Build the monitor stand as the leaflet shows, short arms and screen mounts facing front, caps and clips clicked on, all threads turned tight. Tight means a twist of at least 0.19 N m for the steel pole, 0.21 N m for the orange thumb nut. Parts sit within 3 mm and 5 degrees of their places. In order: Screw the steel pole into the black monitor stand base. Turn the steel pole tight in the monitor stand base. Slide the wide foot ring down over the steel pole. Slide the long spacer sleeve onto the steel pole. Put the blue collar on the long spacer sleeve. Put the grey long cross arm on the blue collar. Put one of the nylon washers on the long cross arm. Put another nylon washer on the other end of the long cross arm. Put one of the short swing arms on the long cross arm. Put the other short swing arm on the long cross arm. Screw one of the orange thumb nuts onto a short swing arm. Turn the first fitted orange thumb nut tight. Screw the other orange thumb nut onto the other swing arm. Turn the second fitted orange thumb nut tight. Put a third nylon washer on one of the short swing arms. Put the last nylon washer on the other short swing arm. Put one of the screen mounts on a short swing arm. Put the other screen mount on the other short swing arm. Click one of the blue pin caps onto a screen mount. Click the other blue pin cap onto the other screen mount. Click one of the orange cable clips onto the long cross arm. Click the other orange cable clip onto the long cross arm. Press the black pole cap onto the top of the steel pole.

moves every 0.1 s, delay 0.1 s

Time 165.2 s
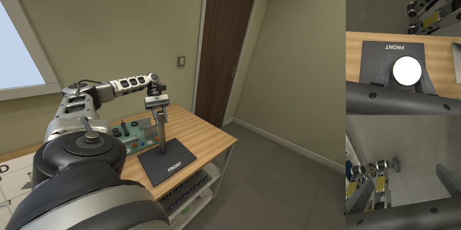C529 R603558194500600500557500418110e581524129 L487576360526577441408500460034e427535337 E555530

Le501499499
Le501497501
Le501496501
Re500500500 Le505461499
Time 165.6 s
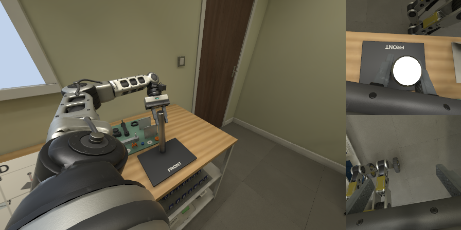C529 R603558194500600500557500418110e581524129 L487576360526577441408500460034e427534337 E555530

Le508454499
Le513449500
L499499500500503501504e518448501
L498500499500510501500e522460505
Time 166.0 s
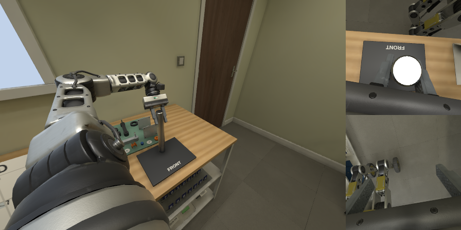C529 R603557194500600500557500418110e581524129 L486575361528576442409501458034e427523335 E555530

R498499500 L498500498500519501500
L497500497500524500500e523493511
R500500499 L497500498500524500500
L496500498500523500500
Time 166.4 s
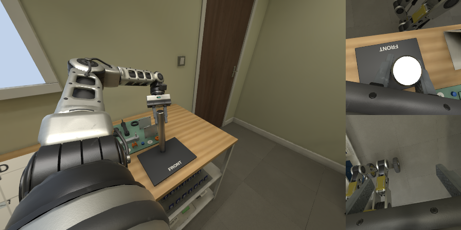C529 R603557194500600500557500418110e581524129 L485575360508577436401500488034e438517340 E555530

L496500498500523500500
L496500499500524500500
L496500499500524500500
L497500499500523500500
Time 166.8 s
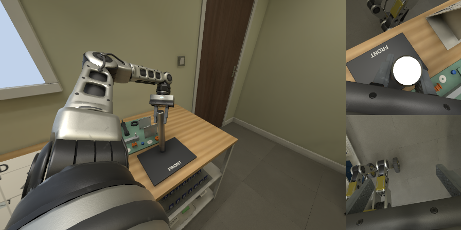C529 R603557194500600500557500418110e581524129 L483575361485577438403500523034e446514342 E555530

L497500500500523500500
L497500500500523500500
L497500500500523500500
L498500501500524500500e515488499
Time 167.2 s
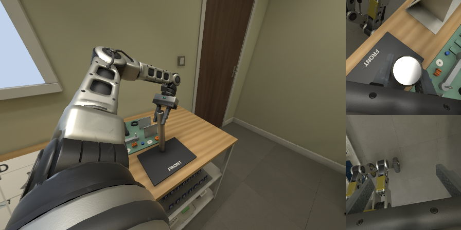C529 R603557194500600500557500418110e581524129 L482575361467577445414500551034e451512343 E555530

L498499501500523500500e515485497
L498499501500523500500
L499499502500523500500e512486496
L499499502500523500500e512484495
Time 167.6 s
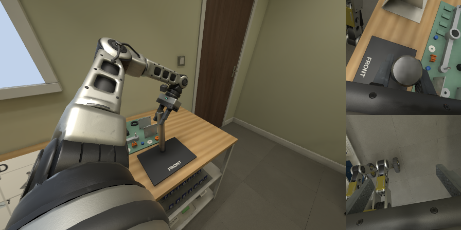C529 R603557194500600500557500418110e581524129 L481575362449577461440500580034e458505341 E555530

L499499502500524500500
L499499502500524500500
L500499502500523500500
L501499501500516500500
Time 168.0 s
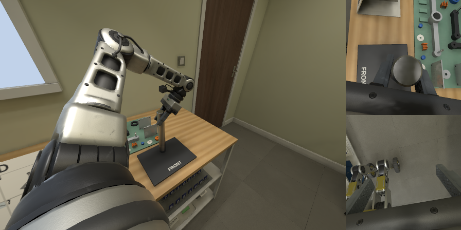C529 R603557194500600500557500418110e581524129 L480575364438577481471500596034e459502340 E555530

hold
hold
L501499500
hold
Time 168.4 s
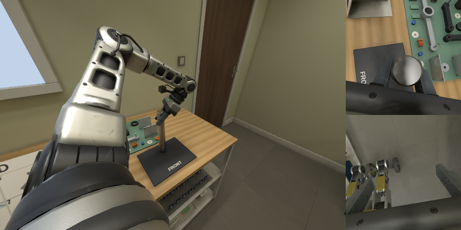C529 R603557194500600500557500418110e581524129 L480575364438577485476500597034e459501339 E555530

hold
R500500500
L500499500
hold
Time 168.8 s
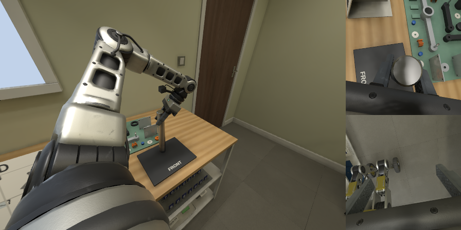C529 R603557194500600500557500418110e581524129 L480575364438577485476500597034e458501340 E555530

hold
hold
L500500500500500500516
hold
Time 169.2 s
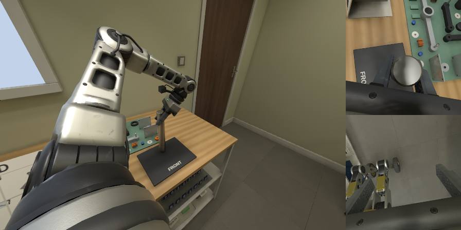C529 R603557194500600500557500418110e581524129 L480575364438577485476500597043e458501340 E555530

hold
hold
L500500500500499500500
L502500496500484500500
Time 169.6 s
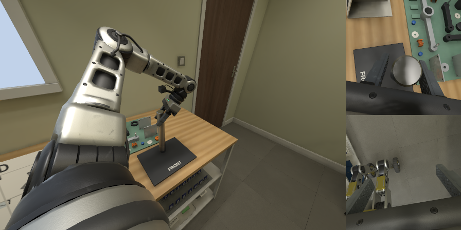C529 R603557194500600500557500418110e581524129 L480575364438577485476500597050e458501340 E555530

L504500492500464500500
L505500492501454498500
L506501494504452496500
L507501497508452494500e469506495
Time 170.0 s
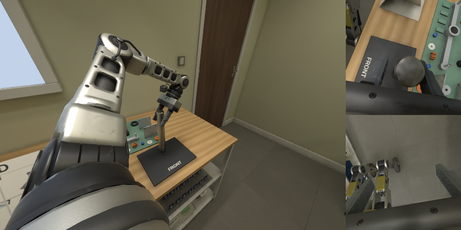C529 R603557194500600500557500418110e581524129 L482575361456578456429500571050e457505341 E555530

L507502499513453493500e459503489
L507502501516453495500e456500484
L507502503517452498500e462492479
L506501504517452502500e474480475
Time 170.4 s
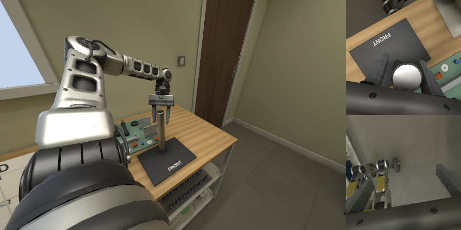C529 R603557194500600500557500418110e581524129 L485577362501591460400500496050e437505334 E555530

L503500505517452505500e487470473
L501500505516452508500e501464474
L499500506514453510500
L498500505511453511500e513475486
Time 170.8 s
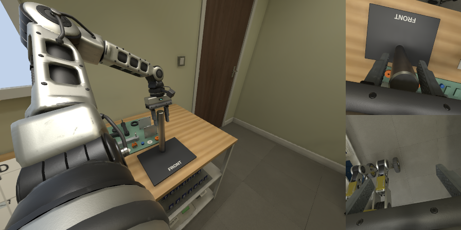C529 R603557194500600500557500418110e581524129 L486577364510599489428499430050e436490323 E555530

L498500503508452512500e506490495
L498500502505451509500e503499500
L499500501502451505500
L500500501500464501500
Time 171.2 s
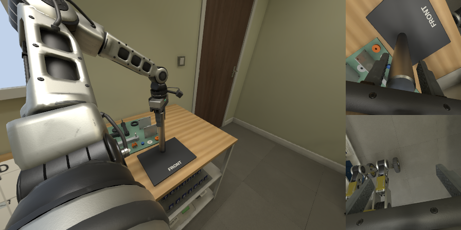C529 R603557194500600500557500418110e581524129 L485577365500600500494500400050e439486321 E555530

L500500500500484500500
L500500500500496500500
L500500500
L500500500500500500480
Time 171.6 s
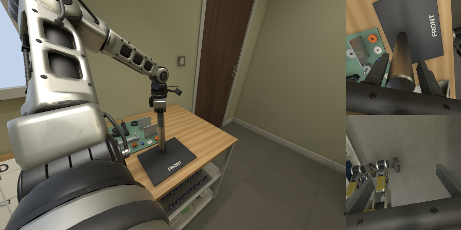C529 R603557194500600500557500418110e581524129 L485577365500600500509500400050e441485321 E555530

L500500500500514500500
L500500501500536500500
L500500498499550499493
L500500499499554499500
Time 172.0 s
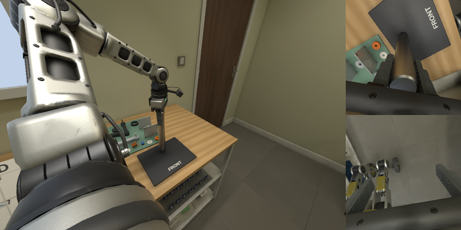C529 R603557194500600500557500418110e581524129 L485577365500600500464500407035e436490323 E555530

L501500499500555500500e485518506
L501500499499554500504
L501500499499553500500
L501500499499554500500e490516504
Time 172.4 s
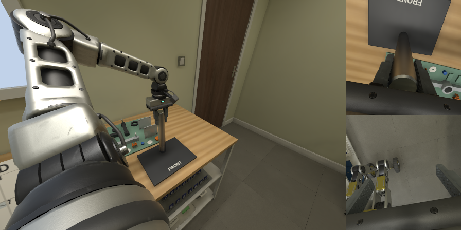C529 R603557194500600500557500418110e581524129 L485577365500600500407500463035e429499325 E555530

L501500499499554500500
L501500499499554500500
L501500499499554500500
L502500499499554500500e495512504
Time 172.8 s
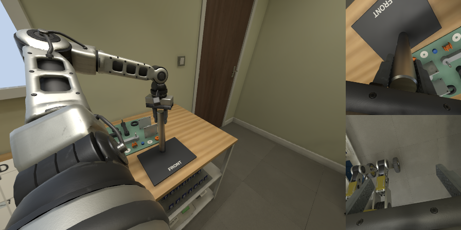C529 R603557194500600500557500418110e581524129 L485577365500600500410500543035e426505327 E555530

L502500499499554500500
L502500499499554500500
L502501499499553500500
L503501499499553500500
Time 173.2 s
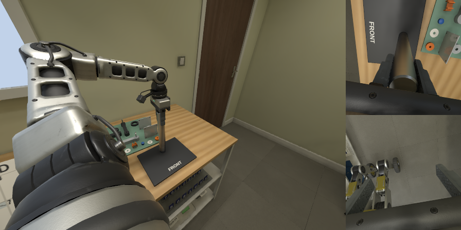C529 R603557194500600500557500418110e581524129 L485577365500600500460500592035e424509328 E555530

L503501499499554500500
L503501498500554500500
L503501498500554500500
L503501498500554500500
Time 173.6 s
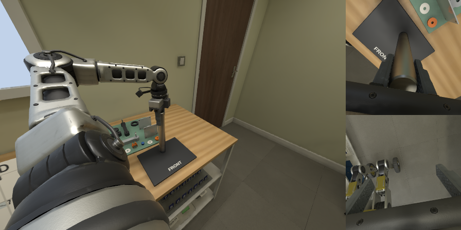C529 R603557194500600500557500418110e581524129 L484577365500600500549500587035e423515329 E555530

L503501498500554500500
L503501497500554500500
L502501497500554500500
L502501497500554500500
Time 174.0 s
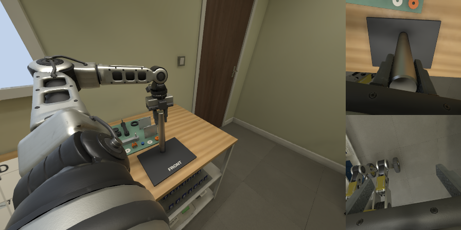C529 R603557194500600500557500418110e581524129 L485577366500600500597500524035e422518329 E555530

L502501497500554500500
L502501497500554500500
L502501497500540500500
L501500497500518500500
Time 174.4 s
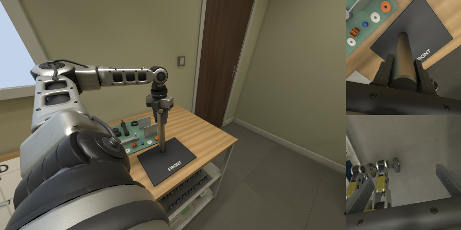C529 R603557194500600500557500418110e581524129 L485577366500600500588500453035e422520330 E555530

hold
hold
L501501496500477500515
L502501495499454500500
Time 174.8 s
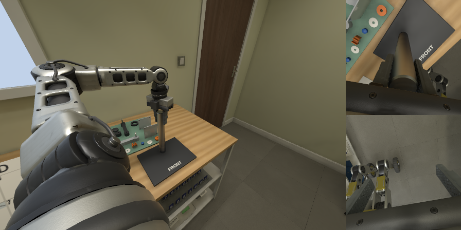C529 R603557194500600500557500418110e581524129 L485577365500600500592500461040e422520330 E555530

L502501496500446500500e501492498
L500500500500446500500e501489497
L499500500500446500500
L500500500500446501500
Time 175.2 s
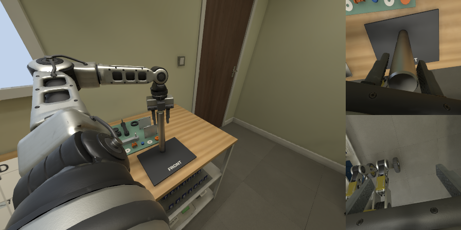C529 R603557194500600500557500418110e581524129 L485577364501600500591500541050e422516329 E555530

L500500500500446501500
L500500501500446500500
L500500500500446500500
L500500500500446500500
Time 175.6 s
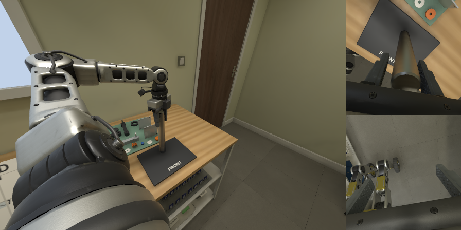C529 R603557194500600500557500418110e581524129 L485577364500600500532500595050e423514329 E555530

L500500500500446500500
L500499500500446500500
L500499500500446500500e505488498
L500500500500446500500
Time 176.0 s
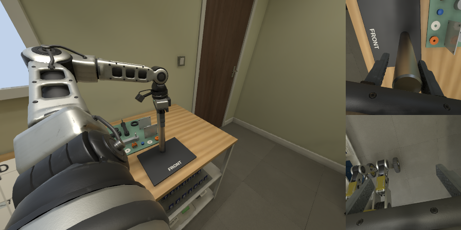C529 R603557194500600500557500418110e581524129 L485577364500600500452500588050e424509328 E555530

L500500500500447500500
L500500500499447500500
L500500500499446500500e507486497
L500500500500446500500
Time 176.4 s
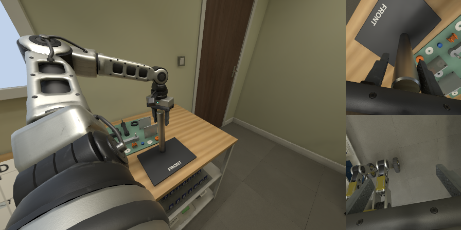C529 R603557194500600500557500418110e581524129 L485577364500600499403500525050e426504327 E555530

L500500500500446500500
L500500500500446500500
L500500500500446500500e511482495
L500500500500446500500
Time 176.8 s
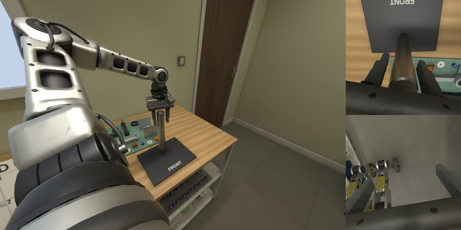C529 R603557194500600500557500418110e581524129 L485577364501600500416500446050e430497325 E555530

L500500500500447501500
L500500500499447500500e515482495
L500500500500446500500
L500500500500450500500
